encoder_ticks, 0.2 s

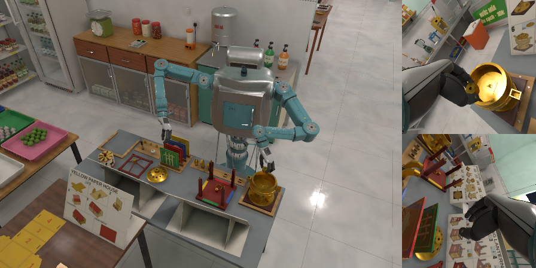R joints 42 102 -56 124 85 -17 -24, 432 -394 248, 38 -13 -92, 68 71 18, 28, tips 15 25 124, 20 68 125, 4 68 125. L joints 75 40 -79 120 41 -115 117, 466 221 209, 0 1 -100, -66 -75 -1, 25, tips 15 -26 124, 21 -66 126, 4 -65 125. Torso joints 315. Base. Camera 1635 196 1404, -73 -22 -64, -28 96 -1
2527,3214,1416,3462,3014,1859,1773,28,15,25,124,20,68,125,4,68,125,2903,2509,1147,3408,2516,739,3377,25,15,-26,124,21,-66,126,4,-65,125,315,0,0,2048

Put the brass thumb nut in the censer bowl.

2527,3215,1416,3463,3016,1860,1772,28,15,25,124,21,68,125,4,68,125,2972,2465,1073,3273,2573,777,3449,10,16,-34,122,21,-61,124,4,-62,124,315,0,0,2048
